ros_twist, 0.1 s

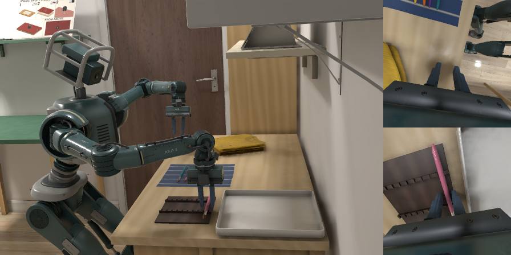R 568 -322 28, 1 0 -100, 100 -1 1, 23. L 356 272 110, -1 -27 -96, -100 0 1, 30. Base. Camera 775 -1588 591, -18 95 -24, 98 17 -6

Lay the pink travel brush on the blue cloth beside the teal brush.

right_twist: {linear: {x: -0.002, y: 0.001, z: -0.009}, angular: {x: 0.00, y: 0.00, z: 0.00}}
right_gripper: {position: 0.023}
left_twist: {linear: {x: 0.000, y: 0.000, z: 0.000}, angular: {x: 0.00, y: 0.00, z: 0.00}}
left_gripper: {position: 0.030}
cmd_vel: {linear: {x: 0.000, y: 0.000}, angular: {z: 0.00}}
